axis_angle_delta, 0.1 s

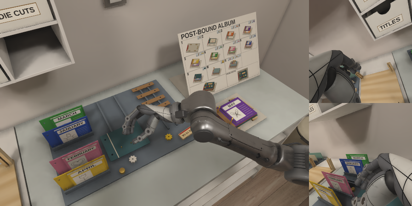R 556 -137 920, 22 74 -63, 97 -21 10, 24, tips 15 30 134, 25 71 135, 7 71 135, -11 71 131. L 673 251 1166, 0 0 -100, -100 0 0, 104, tips 9 10 133, 25 -112 135, 7 -113 135, -11 -113 131. Base. Camera 280 118 1473, 40 -54 -74, -81 -59 0

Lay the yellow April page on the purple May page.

right position: 1.0 4.1 -0.9; rotation: 0.50 -0.20 -0.85 9.4; gripper: 2.4; thumb: 0.0 0.0 0.0; middle: 0.0 0.0 0.0; ring: 0.0 -0.1 0.0
left position: 0.0 0.1 0.0; rotation: -0.63 -0.78 -0.05 0.1
base: 0.0 0.0 0.0
